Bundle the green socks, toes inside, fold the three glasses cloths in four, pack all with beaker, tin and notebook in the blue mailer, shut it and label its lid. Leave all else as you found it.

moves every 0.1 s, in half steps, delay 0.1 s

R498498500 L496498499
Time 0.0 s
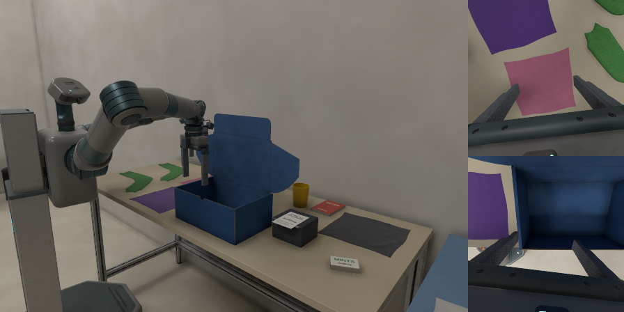C513 R464590536500600500563500422128e426512460 L454596648500600500437500578128e376541680

R496496499 L496496499
R496488499e504490503 L498488500e503492496
R496476499e504478503 L498476500e503480496
R498464502e503466505 L498464502e503468496
R496454501e503458505 L496454501e503462496
R498444502e501452504 L496444501e503454496
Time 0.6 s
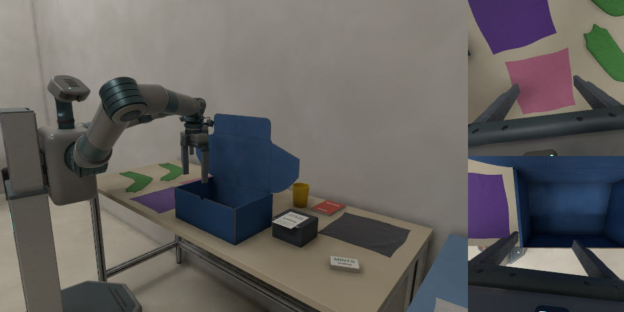C513 R464586536500600500563500422128e426506460 L454591648500600500437500578128e376535680

R498440500e502448502 L496440499e503450494
R498440500e502448502 L496442499e503450494
R496444499e504450503 L498446500e505452495
R496448499e504450503 L498448500e505452497
R498448500e504448503 L498448500e505452497
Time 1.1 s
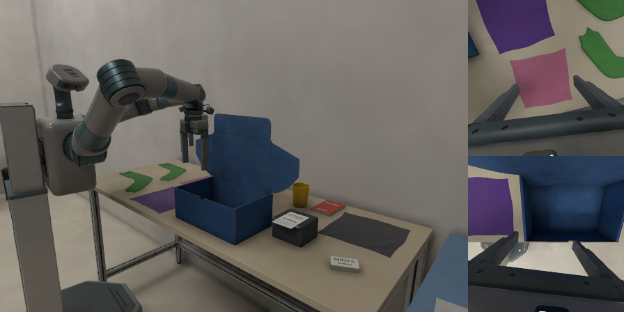C513 R464573536500600500563500422128e426495460 L454579648500600500437500578128e376524679

R498448500e504448503 L496448499e503452496
R498446500e503448505 L496446501e503452496
R496448499e504450503 L496448501e503452496
R496446499e504450503 L496448501e503452496
R496448501e506452503 L496450499e503454496
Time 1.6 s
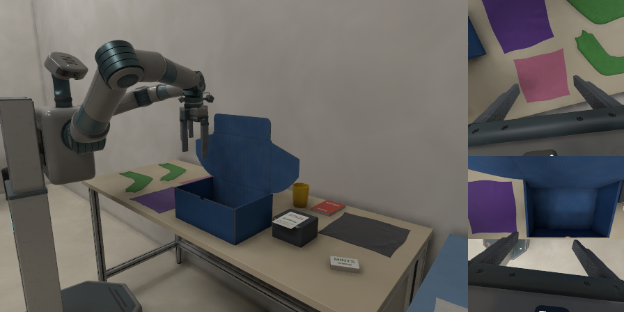C513 R464562536500600500563500422128e426483460 L454567648500600500437500578128e376512679

R498448502e506452503 L498448500e505454497
R498448500e506450503 L498448500e505452497
R498448500e504448503 L498448500e505450497
R496446499e503446505 L496446499e503450496
R496446501e503448505 L496446501e503450496
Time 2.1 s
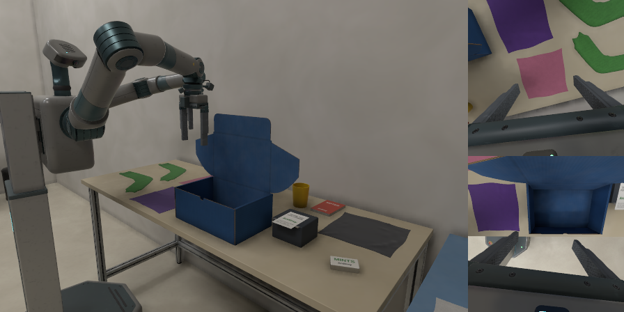C513 R464551536500600500563500422128e426472460 L454556648500600500437500578128e376501679

R496446501e503450505 L496446501e503452496
R496450499e504452503 L496450501e503454496
R496450499e504452503 L496450499e505456497
R496450499e504452503 L496450499e505454497
R496452499e506452503 L496452499e505456497
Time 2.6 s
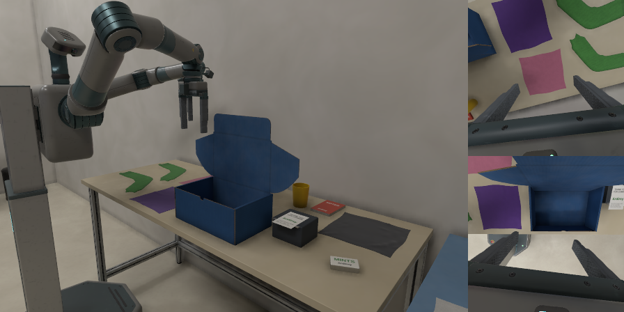C513 R464540536500600500563500422128e426461460 L454545648500600500437500578128e376490679

R498460500e508454503 L496460499e504458499
R498470500e508466503 L496472501e504470499
Re508482503 L498484502
R496492501
R496496501
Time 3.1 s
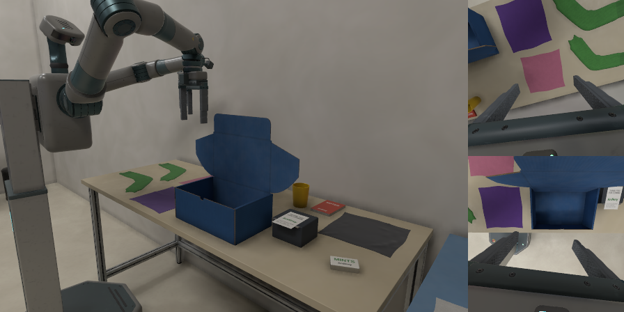C513 R464533536500600500563500422128e426454460 L454538648500600500437500578128e376483680

L496496499
hold
hold
L486506514500500500497
L475516533500500500491
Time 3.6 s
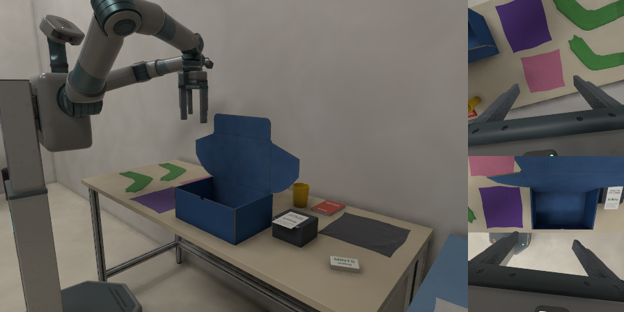C513 R464533536500600500563500422128e426454460 L454538648500600500437500578127e376483680

L457528558
L444536579500498498493
L436542592
L431544597500498500494e430528579
L429544599e427526574
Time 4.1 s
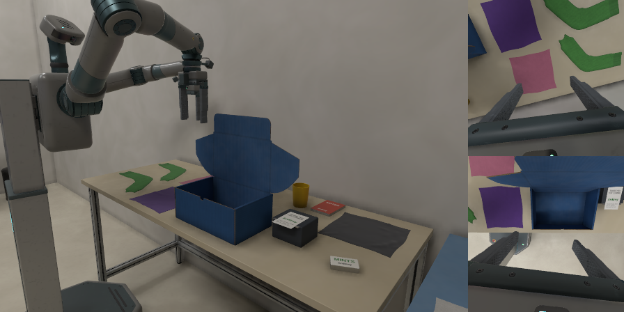C513 R464533536500600500563500422128e426454460 L442547665501600500436500577106e363489697

L429544599500500502493e427528568
L429544599e426532564
L429542601500500500494e425530560
L429542601500498500500e423530556
L429544601500498500493e422532551
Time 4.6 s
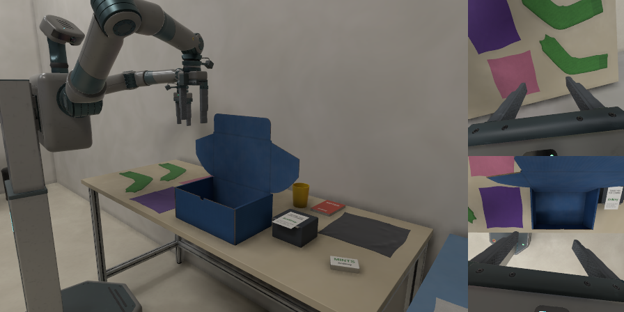C513 R464533536500600500563500422128e426454460 L427557687500600500436500577093e345495712

L431546599e423532545
L431546597500500500493
L434548594
L434550592500498500494
L436552592
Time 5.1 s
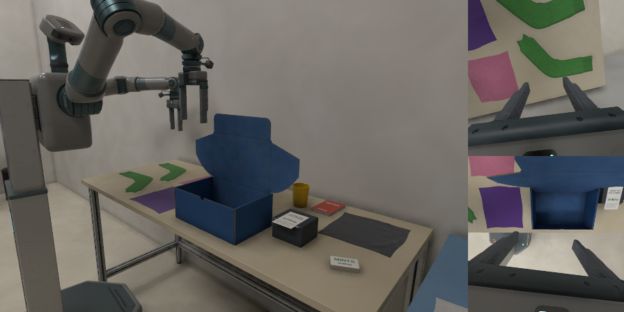C513 R464533536500600500563500422128e426454460 L413568709500600500436501577073e328502721

L437554588500498500493e442532522
L439556584e445528518
L442560581502500500494e449528515
L446562577e456530512
L449566573502498500495
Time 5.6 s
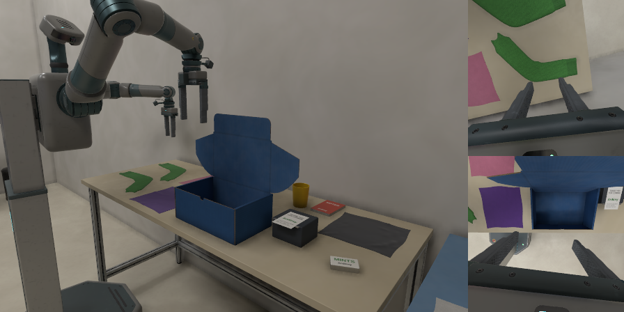C513 R464533536500600500563500422128e426455460 L400581728500600500435500576060e314509725

L452574568
L455582562500498500495
L457594558
L460600555500500498496
L462600551e488544500
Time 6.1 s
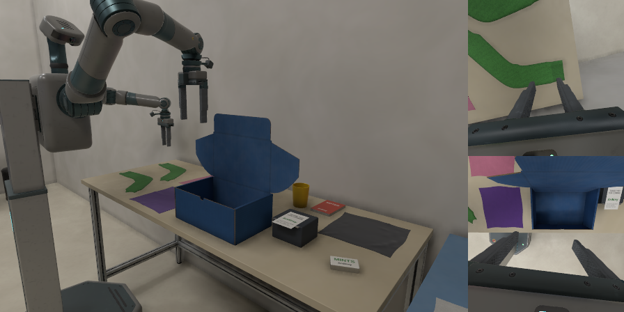C513 R464533536500600500563500422128e426455460 L390601742500600499434501576046e307519726

L467594546
L473574534502500500500
L480552523
L490526513
L495508505502500500497
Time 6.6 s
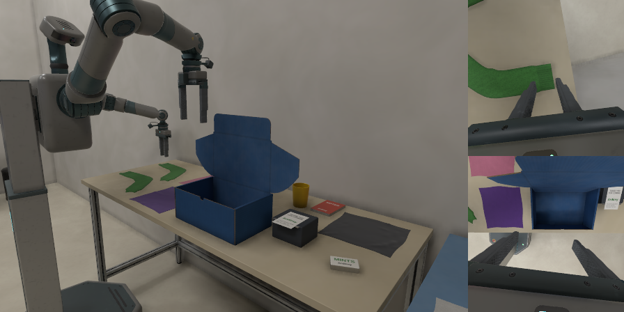C513 R464533536500600500563500422128e426455460 L385617750500600500435500576046e306526726

L498500502500500500497
hold
hold
L498498498
hold
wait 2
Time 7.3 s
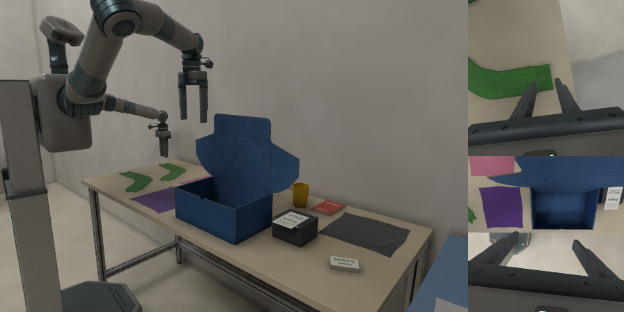C513 R464533536500600500563500422128e426455460 L385617750500600500435500576043e306526726

hold
hold
L496496497
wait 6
R496496497
R497496495502502500500
R497494493504502499500
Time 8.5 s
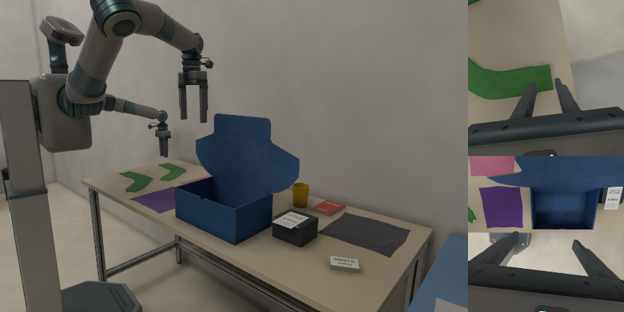C513 R464533536500600500563500422128e426455460 L385617750500600500435500576043e306526726

R497494493506502499500
R497494493506502499500e495504489
R495494493506504501500
R495492493506504501500 L498498500
R495492493508504501500
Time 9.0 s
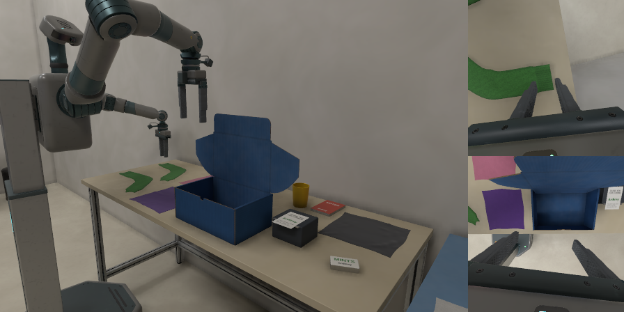C513 R463532535500600504561504421128e424457456 L385617750500600500435500576043e306526726

R495492491508504501500
R493492491510504501500
R493492491510504499500e489518478
R493492493512504500500e487518478
R493492495512504502500e489522478
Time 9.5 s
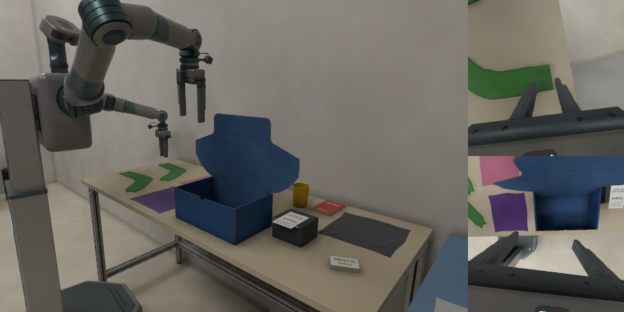C513 R463530533500599512558510419128e421462450 L385617750500600500435500576043e306526726

R490492497514504502500
R490492497514504502500
R490490497514504502500
R490490499514502502500
R490490501516502502500e497540477
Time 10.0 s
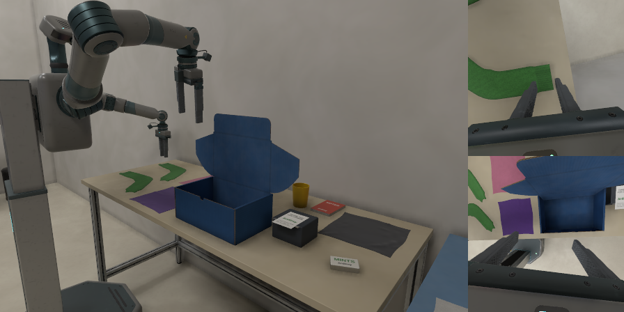C513 R461529533498597522556520419128e418469444 L385617750500600500435500576043e306526726

R489492505518502503500e497546475
R489492506518500503500e501550478
R489492508518500503500e501548480
R488490510518498503500e505550482
R488488512518498503500e506550485
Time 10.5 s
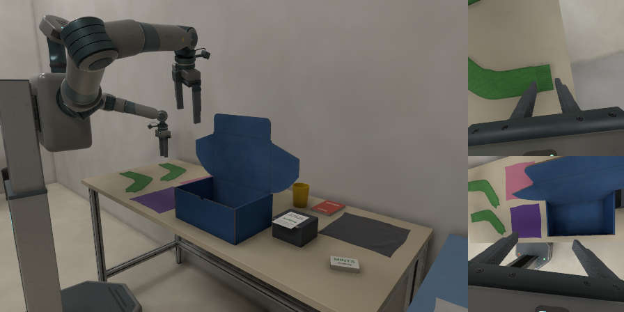C513 R459527534497593536555532422128e417480438 L385617750500600500435500576043e306526726

R486488516518496503500e512552490
R485486518518496503500e513552492
R485486522518494503500e517554494
R484484524518494501500e519554497
R484482526518492501500e524554501
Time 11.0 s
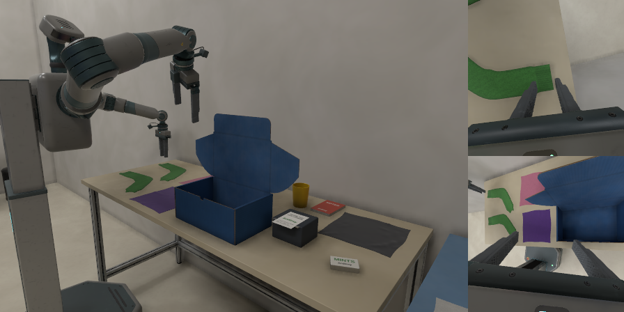C513 R457524538494587548556543429128e419491436 L385617750500600500435500576043e306526726

R484480528518492501500e526554504
R484478530518490503500e529548508
R481476534516488502500e534544513
R481474534516488500500e534542515
R479472535516488498500e534538517
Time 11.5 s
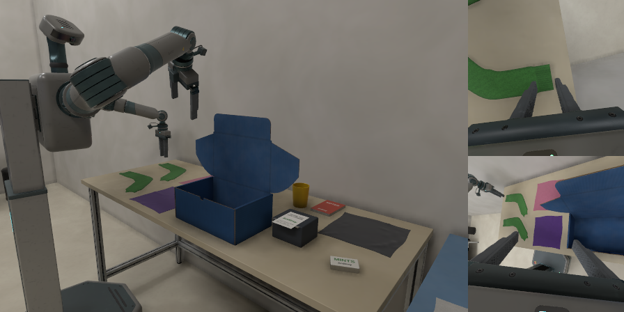C513 R454520545489580559560553440128e424501437 L385617750500600500435500576043e306526726

R477470535514486498500e536534519
R475468535514486498500e537524524
R475468535512486498500e539524524
R475464535512486498500e539518526
R473464534510484497500e540512530
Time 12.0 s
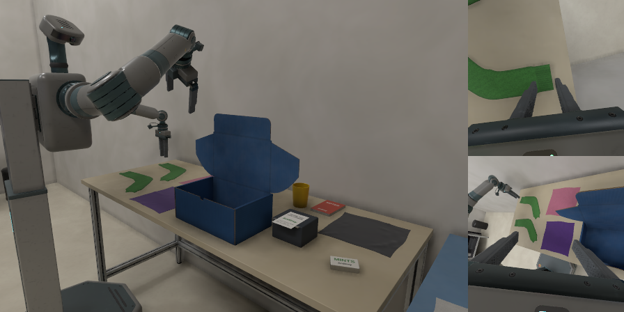C513 R449514553483573566567558453128e431507442 L385617750500600500435500576043e306526726

R471462532509484495500e538506530
R471462532509484495500
R469462530509484493500
R468462528507484493500e534494533
R468462526505486493500e532486529 Le506500501
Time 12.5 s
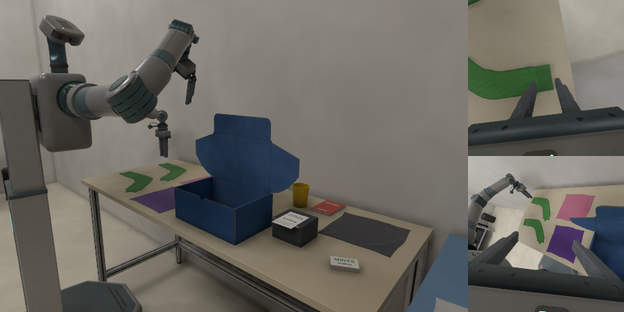C513 R443505560478569569574558466128e439508448 L385617750500600500435500576043e306526726

R466462525505486493500e530480531 Le506500501
R466462523503486492500e524478528
R468476528499488496500e531472537
R473506545484496502500e547464555
R477538559471502506500e558452577
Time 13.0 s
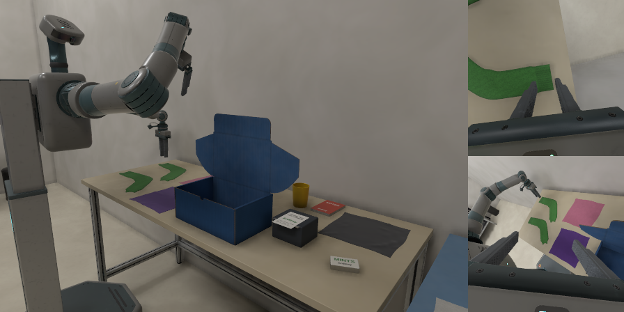C513 R437499566474570567580555474128e446502455 L384617750500600500435500576043e306526726

R480558566462508509500
R481564562461510506500
R480562554461510504500
R479560547464510501500e544454587
R480556542466512499500
